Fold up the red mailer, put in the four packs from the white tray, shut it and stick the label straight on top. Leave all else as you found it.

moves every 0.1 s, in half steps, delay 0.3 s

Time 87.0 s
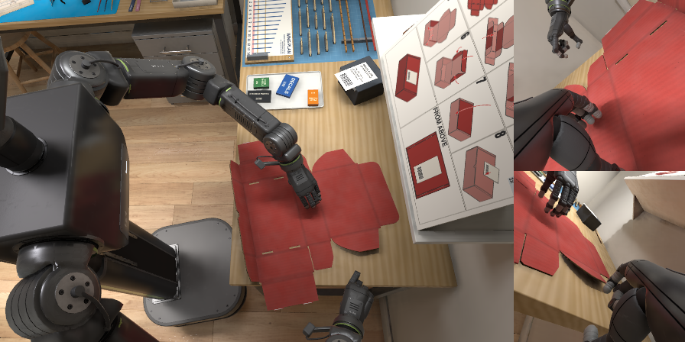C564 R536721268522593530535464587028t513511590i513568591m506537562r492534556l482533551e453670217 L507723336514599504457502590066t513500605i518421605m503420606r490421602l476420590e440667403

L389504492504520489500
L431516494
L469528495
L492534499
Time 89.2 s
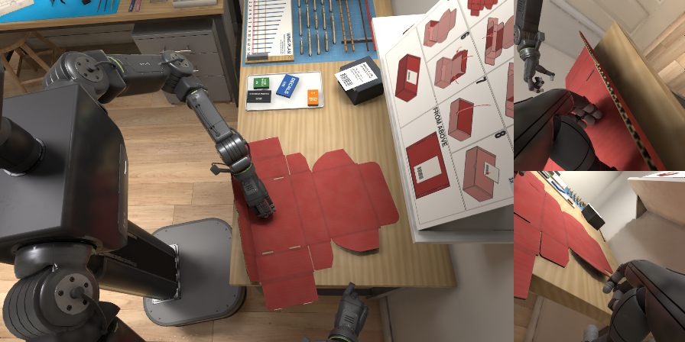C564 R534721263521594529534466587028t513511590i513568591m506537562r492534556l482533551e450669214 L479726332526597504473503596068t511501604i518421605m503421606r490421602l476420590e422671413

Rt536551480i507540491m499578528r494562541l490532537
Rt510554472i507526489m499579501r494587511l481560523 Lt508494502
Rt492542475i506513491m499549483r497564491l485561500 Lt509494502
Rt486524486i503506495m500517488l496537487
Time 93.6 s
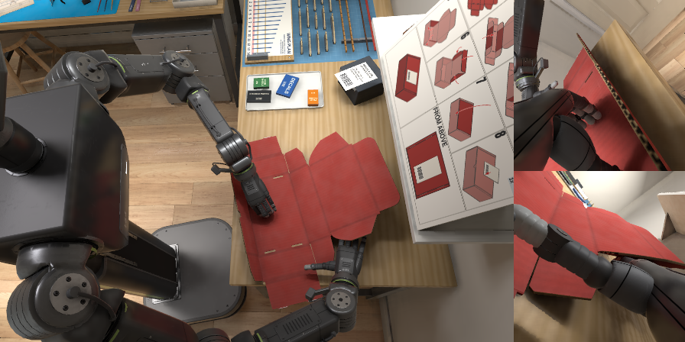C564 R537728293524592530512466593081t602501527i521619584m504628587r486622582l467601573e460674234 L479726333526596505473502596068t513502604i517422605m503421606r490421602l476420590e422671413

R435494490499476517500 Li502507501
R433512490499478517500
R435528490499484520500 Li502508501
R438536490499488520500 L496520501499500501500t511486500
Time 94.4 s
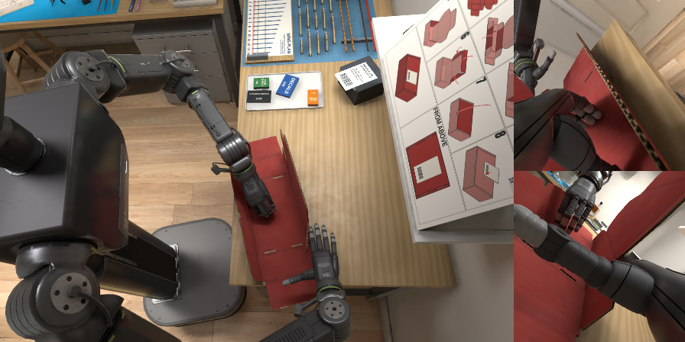C564 R516725290500594535492466594081t602501527i519622580m504628587r486622582l467601573e457672225 L479726333526596506473502596068t513501604i517421605m503421606r490421602l476420590e422671413

R463528495
R468526494
R489512499499500499500 Lt510484500
R517494504
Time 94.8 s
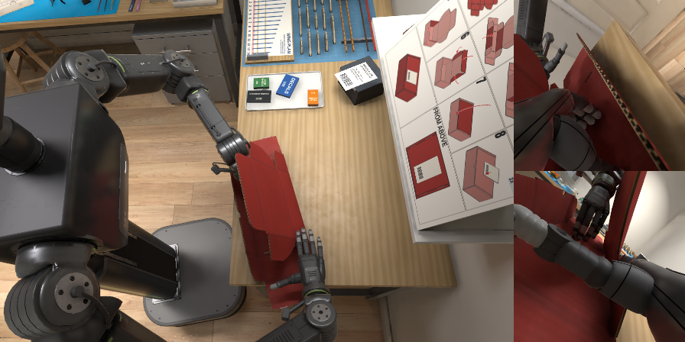C564 R508729289497594535492465593081t602501527i518623578m504628587r486622582l467601573e452674221 L479726333526596505473502596068t513501604i517421605m503421606r490421602l476420590e422670413

R538484507497502497500 Li503509500
R549482507497504497500
R554490503497510497500
R557500498499518499500e527492519 Lt509483501
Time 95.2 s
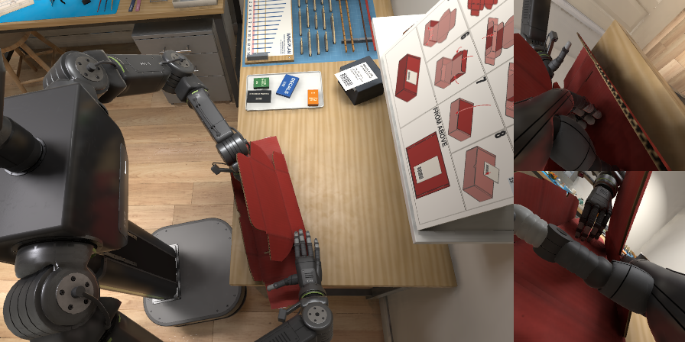C564 R507730289496593535493464593081t602501527i518624577m504628587r486622582l467601573e450675221 L479726333526596505473502596068t513501604i517421605m503421606r490421602l476420590e422670413

R555508486499524499500
R551514471499530499500
R547514453499532499500
R541512440499534499500
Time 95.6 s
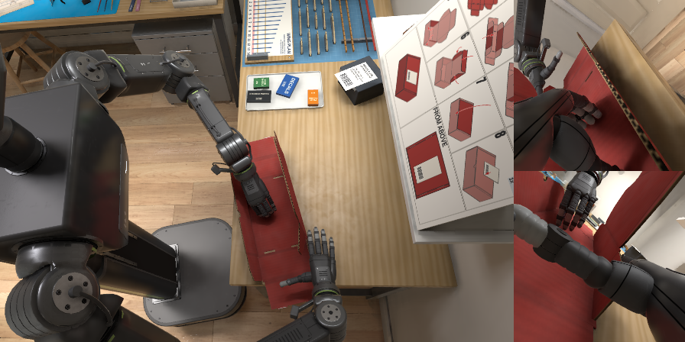C564 R517729289499594535500465594081t602501527i522621581m504628587r486622582l467601573e455673225 L480726333526596506473502596068t513501604i518421605m503421606r490421602l476420590e422671413

R529506421499534499500 Li502509502
R517500402499534499500
R508498391499532499500 Lt508482501
R505496391499530499500 L496520501
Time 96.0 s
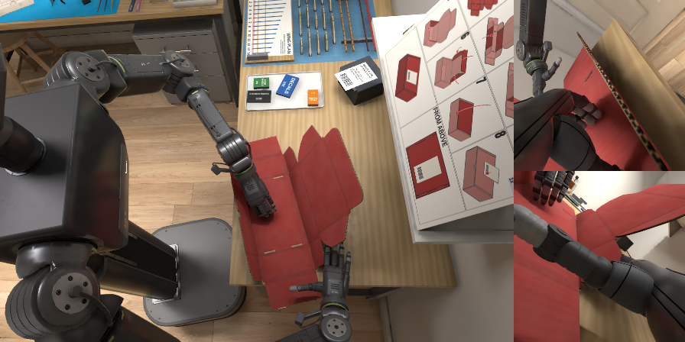C564 R525731280506594534518466592081t602501527i522621581m504628587r486622582l467601573e455673225 L480726333526596506473502596068t513501604i518421605m503421606r490421602l476420590e422671413

R503496422500520500500
R502498460500510500500
hold
Li503509500
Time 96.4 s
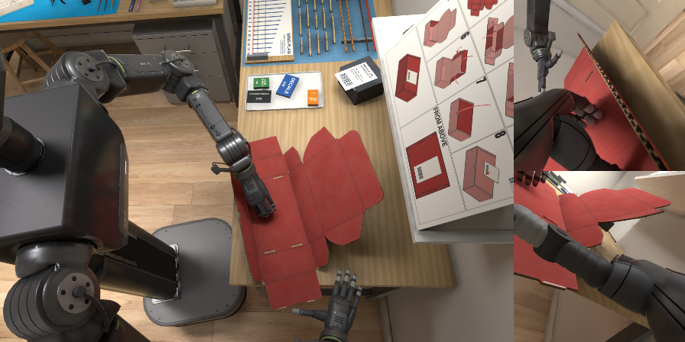C564 R527731262513594532536466587081t602501527i522621581m504628587r486622582l467601573e449672216 L479726333526596505473502596067t513501605i518421606m503421606r490421602l476420590e422671413

Lt508483500
hold
R500496500e501492499 L496522501
R500488500e502484496 Li502509501e498494494
R500476500e500474497 Lt507483501e496486490
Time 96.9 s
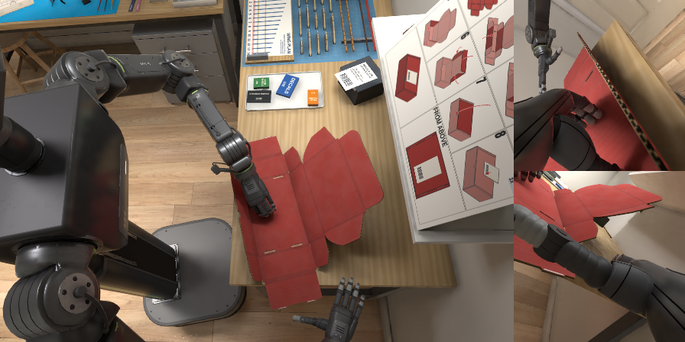C564 R528731259513594531538466586081t602501527i522621581m504628587r486622582l467601573e447671214 L479726333526596506473502596067t513501605i518421605m503421606r490421602l476420590e422671413

R499468501e500466500 Le495480488
R499462501e500460500 Le494476484
R500458500e500458500 Li502508501e494474484
R500458500e500458500 Le494474484
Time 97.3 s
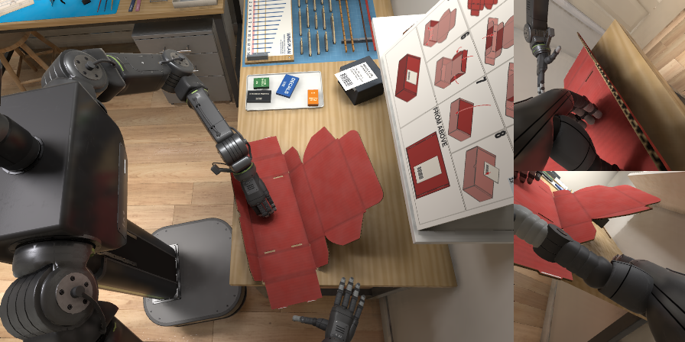C564 R527729259514594531538466586081t602501527i522621581m504628587r486622582l467601573e448669214 L479726333526596505473502596067t513501605i518422605m503421606r490421602l476420590e422669413

R500462500e500460500 Le497476484
R500468500e500468500 Le495480486
R500476500e500476500 L496520501t506483500
hold
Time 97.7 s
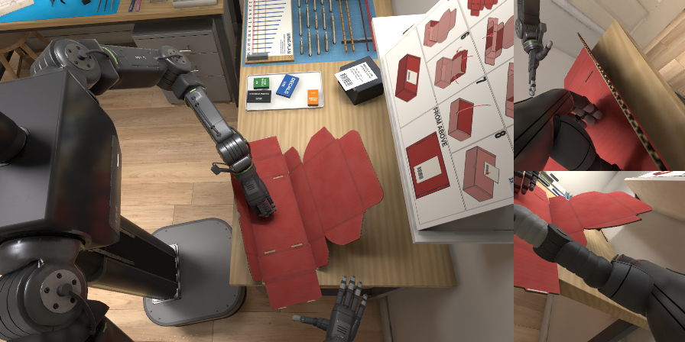C564 R527721259514594531538466586081t602501527i522621581m504628587r486622582l467601573e448661214 L479726333526596505473502596067t513501605i518422605m503421606r490421602l476420590e421664411

hold
hold
hold
Rt500499502i500499501m500499500 Li502507501
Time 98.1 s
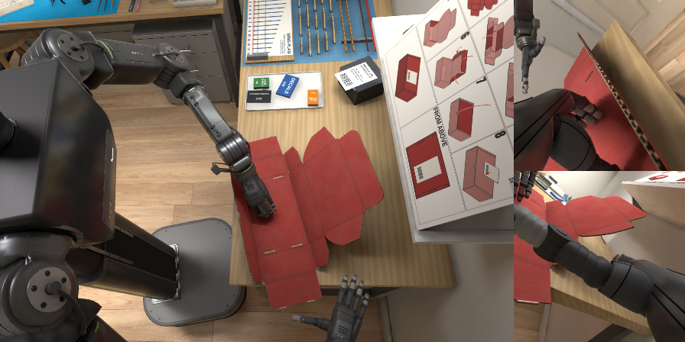C564 R527717259514594531538466586081t602501527i522621581m504628587r486622582l467601573e448657214 L479726333526596505473502596067t513501605i518422605m503421606r490421602l476420590e421660409

Rt493492524i497493508m500484512r500494506l500499501
Rt476485547i493482516m499447517r501462520l501487509
Rt454485559i492475518m501419493r504425506l509451511
Rt432494551i494476515m502430463r506424472l514436488
Rt435503530m499465460r505454457l512451469 Lt506483501
Rm500492482r502486468l510481468
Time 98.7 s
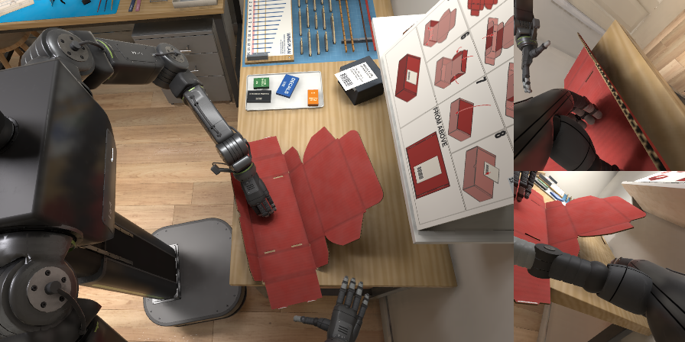C564 R527717259513594531538466586081t595492551i519613589m503606601r486610592l467598576e448657214 L479726333526596505473502596067t513501604i518422605m503421606r490421602l476420590e421660409

Rm501498494
Rt493502500m501500497r500500495l501500494
R500500506500504506500t496506502i499490500r500500498
R499500514498512515500t498509500i499490498m500500499
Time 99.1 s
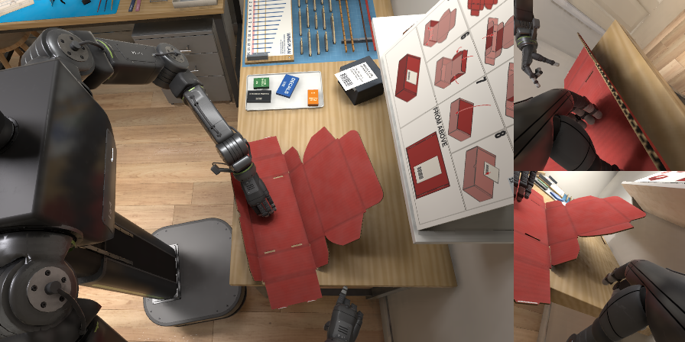C564 R527717259513594531538466586063t520487603i513590603m505537565r492534560l481533556e448657214 L479726333526596505473502596067t513501605i518422605m503421606r490421602l476420590e421660409

R497498521495520528500t499508500i499491496 Lt505483501
R497498524495524534500t500506497i500496495
R497498524494524535500t500505496i500499499
R497498524494524535500t501508501i501493501m500500499r500500499l500500499 Lt505483500i502506500
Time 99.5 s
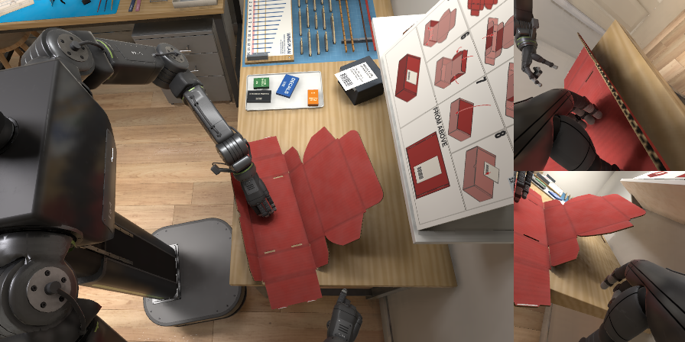C564 R527717260511595531541468585052t513494604i513580604m506537563r492534556l482533551e448656214 L479726333526596505473502596067t513501605i518422606m503421606r490421602l476420590e421660409

R497500524495524537500t500500499i500500499m500500499r500501500
R497500524495526537500t500501499i500499500r500501500
R497500524495526537500t500508498i501494499m500500499r500500499l500500499
R497500524494524535500t500515498i501486499m500500497r500500497l501500498
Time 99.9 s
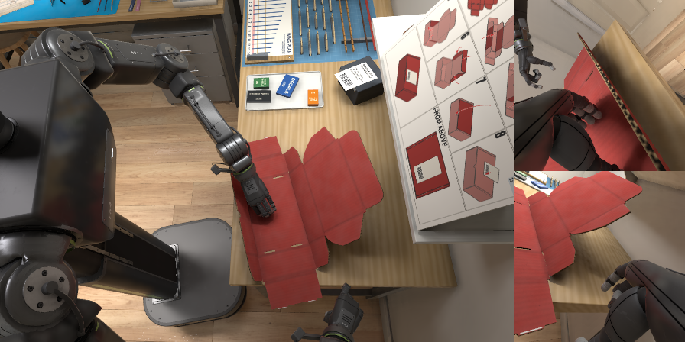C564 R526717264495596527559482579041t513503602i513576601m505536562r492534555l482533550e451654213 L479726333526596505473502596067t513501605i518422605m503421606r490421602l476420590e421660409

R496500525494524535500i501488499
R498498525495524537500t500505499i500496499m500500497r500500498l501500498 Li502506502
R497500524495524537500t500487498i499514500m500500503r500500502l500500502
R497500524495524537500t499486499r500500502l500500501
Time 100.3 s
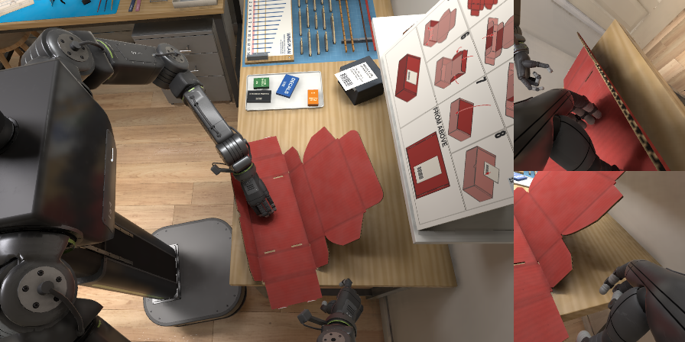C564 R525717268477594526573499569029t513511601i513567600m505536561r492534554l482533549e455652214 L479726333526596506473502596067t513501604i518421605m503421606r490421602l476420590e421660409

R497500524494524535500t498489499l500500501
R496502525494524535500i500503500r500500501l500500501 Lt505484501
R491504532494522532500e524494524 Li502506500
R484508549496516525500
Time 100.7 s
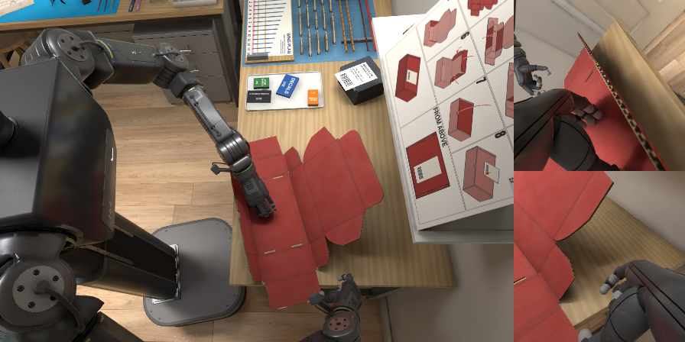C564 R524717272460588527580519557036t513506599i513573600m505536561r492534554l482533549e459651218 L479726333526596505473502596066t513500604i518422606m503421606r490421602l476420590e421660409

R478510560496510514500t502500500
R471508563494502502500 L497520503
R468502552488496492500t501500500
R465494533478490484500
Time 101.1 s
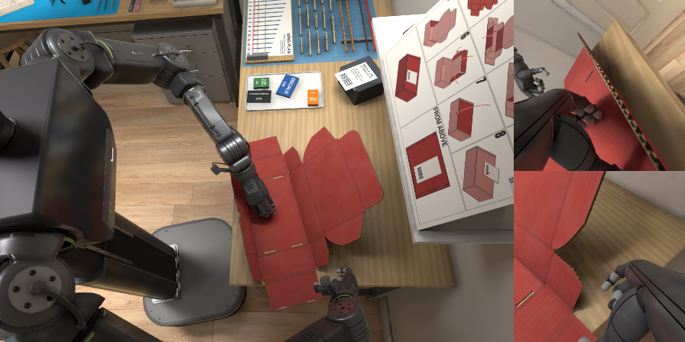C564 R522717278447579531582537545042t511502599i513576599m505536562r492534555l482533550e463650223 L479726333526596505473502596066t513500605i518422605m503421606r490421602l476420590e421660409

R465486515473488478500
R461482508470488475500
R456482507474488470500 Lt505485501
R447484512478488466500
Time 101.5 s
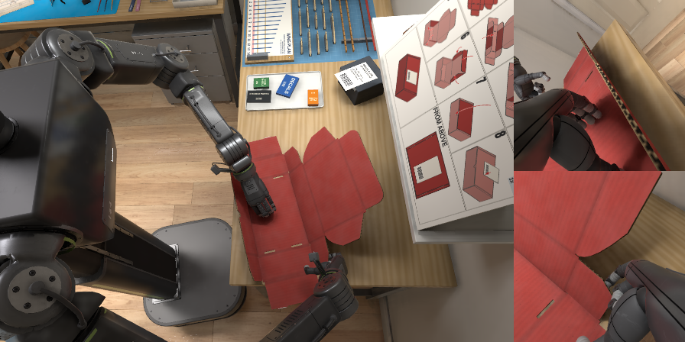C564 R517718288449583524582538543041t513502599i513576599m505536562r492534555l482533550e463651223 L479726333526596506473502596066t513500605i518421605m503421606r490421602l476420590e421660409

R442488519483490462500
R443492532488492460500i501498500
R448500543493494458500 Lt505486501
R458506553498496462500 Lt505486500
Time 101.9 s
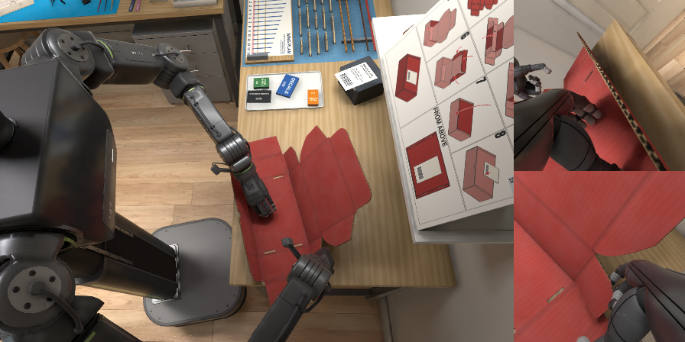C564 R509715288464593506585530542042t513502599i512578599m505536562r492534555l482533550e461649218 L479726333526597506473502596066t513500605i518421605m503421606r490421602l476420590e421660409

R469514559501496465500e480538526
R484520560503498470500
R493524559504498478500
R505528554505500485500 Lt505487501
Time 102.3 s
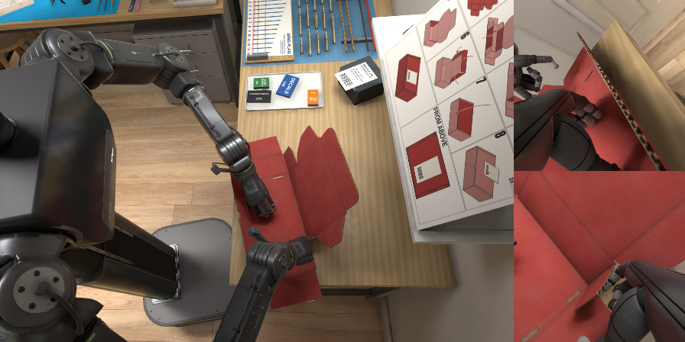C564 R501715295488599500589511544041t513502599i512576599m505536562r492534555l482533550e455653217 L479726333526596506473501596066t513500605i518421605m503421606r490421602l476420590e421660409

R514530546504500489500
R522532540503500492500
R521526530503500495500
R515516516502500496500i500501500
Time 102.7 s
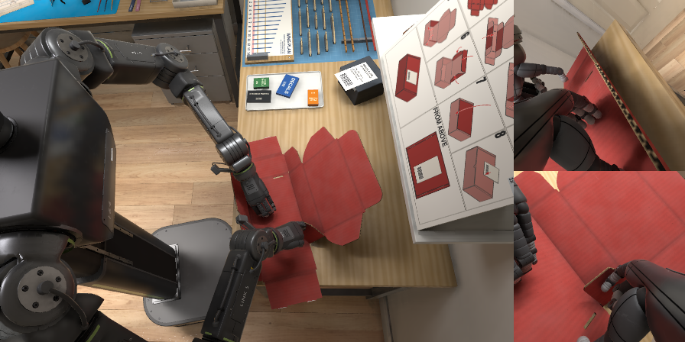C564 R500718305504600502589496545041t513502599i513575599m505536562r492534555l482533550e453660223 L479726333526596506473502596066t513500604i518421605m503421606r490421602l476420590e421660409

R504496502
R494468490
R487446479i500502500
R483434475 Lt504488501
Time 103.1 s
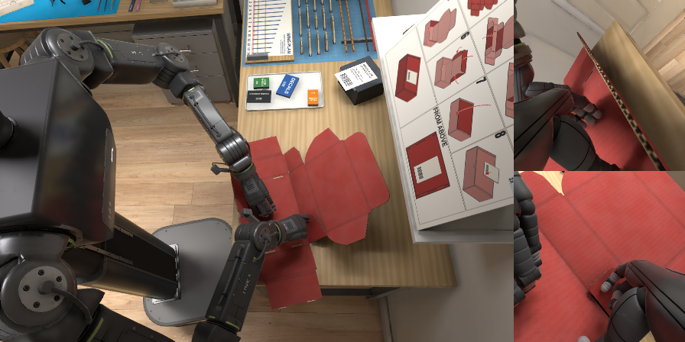C564 R503723311507600504589492545041t513502599i513575599m505536562r492534555l482533550e453663230 L479726333526596506473502596066t513500605i518421605m503421606r490421602l476420590e421660409

R474438470e499472453
R460450461e489472445
R441468448500500500500e473474436
R422488438501500499500i500499500 Li502507502
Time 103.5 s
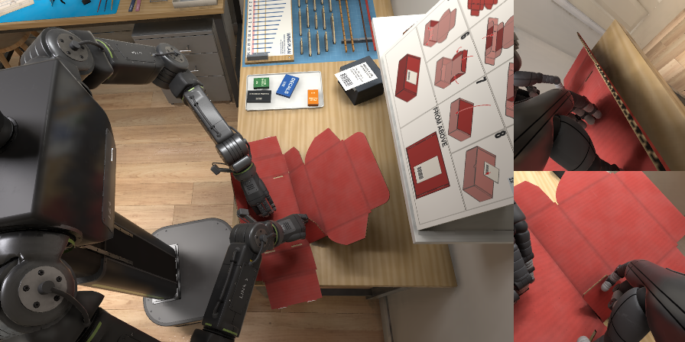C564 R501715308508600504589491545041t513502599i513576599m505536562r492534555l482533550e453661225 L479726333526596506473502596066t513500605i518421605m503421606r490421602l476420590e421660409

R409504431
R404512427
R404518425
R407524425 Li502506500
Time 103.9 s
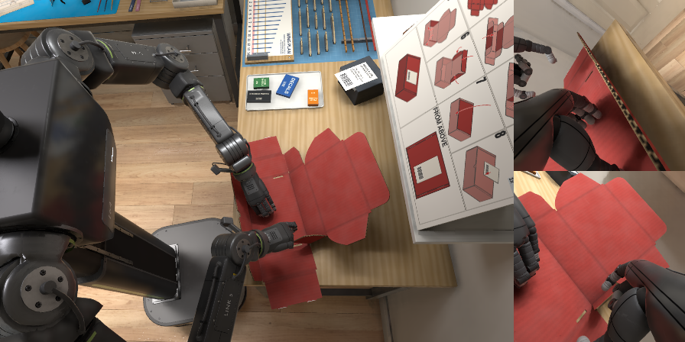C564 R492708300509599504589490545042t513502599i513577599m505536562r492534555l482533550e449656214 L479726333526597505473502596066t513500605i518421605m503421606r490421602l476420590e421660409

R410530422 Lt505489501
R411534424e447450446
R426530434500498500500
R456520462
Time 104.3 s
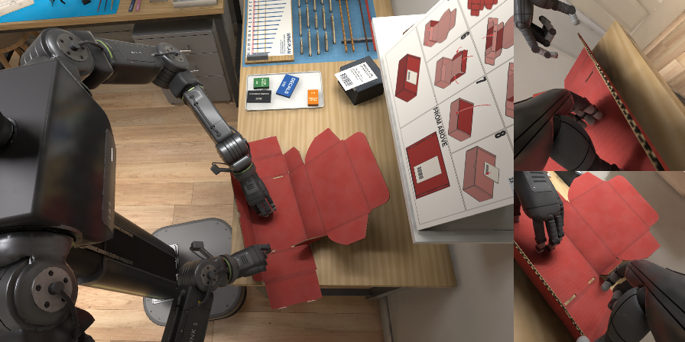C564 R475711286510599505589489545041t513502599i513576599m505536562r492534555l482533550e436651202 L479726333526596505473502596066t512500605i517422606m503421606r490421602l476420590e421660409

R481510485
hold
hold
hold
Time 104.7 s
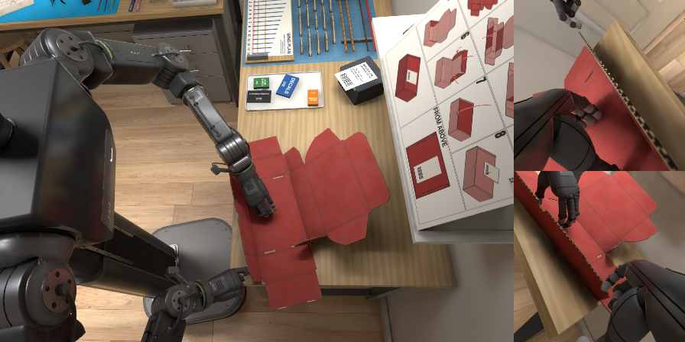C564 R462716275510599505588489545041t513502599i513576599m505536562r492534555l482533550e428643194 L479726333526596505473502596066t512500605i517422606m503421606r490421602l476420590e421660409

R503524500 Li503505500
R507544499
R518546500
R532530503 L497520503t505489500
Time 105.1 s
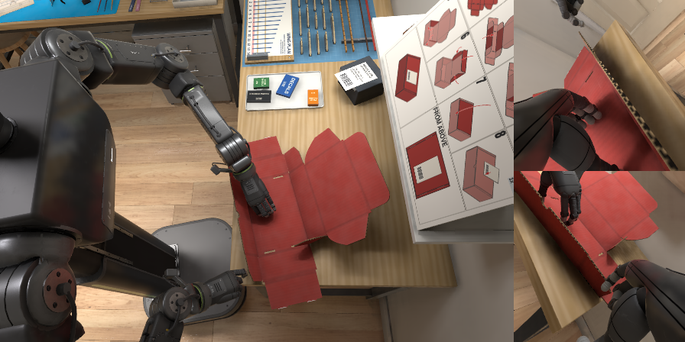C564 R461717274510599505588489545041t513502599i513576599m505536562r492534555l482533550e428643193 L479726333526596505473502596066t512500605i517422606m503421606r490421602l476420590e421660409

R546508507
R557490511500498500500
R564486513500488500500i500501500
R567490516500476500500 Lt505489501
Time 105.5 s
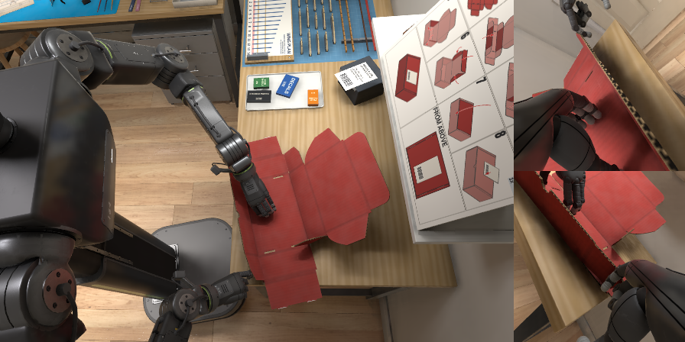C564 R465723274510599505588489545041t513502599i513576599m505536562r492534555l482533550e428646196 L479726333526596506473502596067t512500604i518422605m503421606r490421602l476420590e421660409

R560494519501464499500
R551496522503460497500
R541496522504456496500i499502500 Li503505501
R535498525504456496500
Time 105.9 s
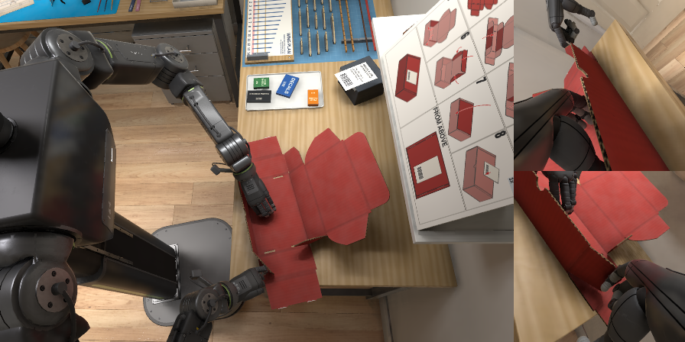C564 R476722277509599506584489554041t513502599i513576600m505536562r492534555l482533550e434646197 L479726333526596505473502596067t512500604i518422605m503421606r490421602l476420590e421660409

R528498526504456496500
R522500528504456496500i500501499
R515500529504456496500
R511498530504456499500 Li503505502
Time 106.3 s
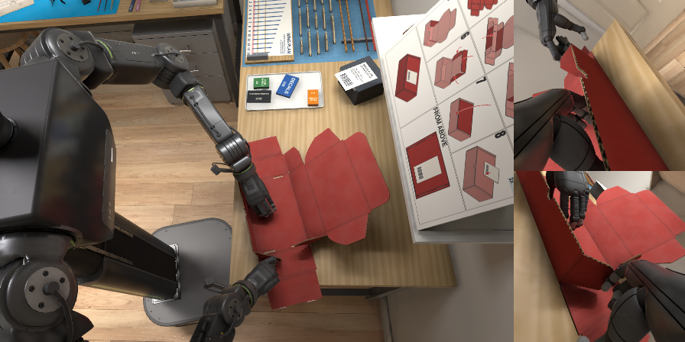C564 R483721281509599511566486574041t513502599i512577600m505536562r492534555l482533550e441643198 L479726333526596505473502596067t512500604i518422605m503421606r490421602l476420590e421660409

R505498533503456500500 Lt505488502
R499498535500456500500
R491498535497456500500
R485500534493456501500
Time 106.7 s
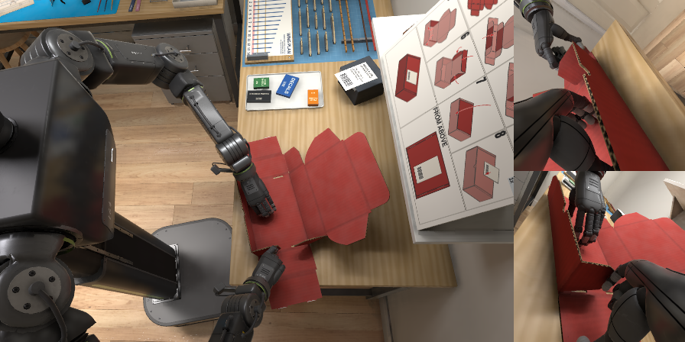C564 R485721286508598516543482589042t513502599i512577599m505536562r492534555l482533550e451640202 L479726333526596505473502596066t513500604i518422606m503421606r490421602l476420590e421660409

R477502534487458503500i501500501 Li502504500
R470504532484464503500
R459506526481472503500 Li502503500
R452508518484480503500
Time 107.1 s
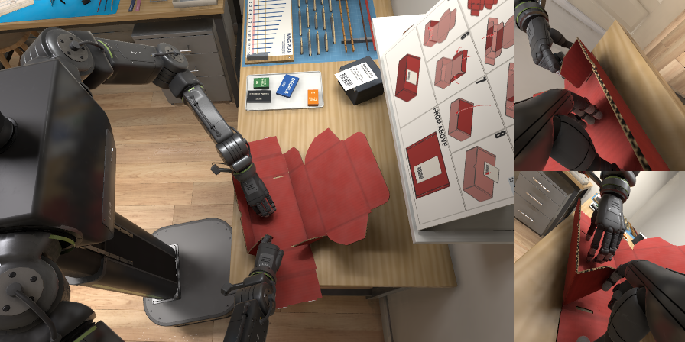C564 R483721293504599516517484597042t513502599i512577599m505536562r492534555l482533550e465632210 L479726333526596505473502596066t513500605i518422606m503421606r490421602l476420590e421660409

R462506512490488501500 Lt505489501i502503500
R481498506i500499500 Lt505490500
R501474499499498501500
R517450493
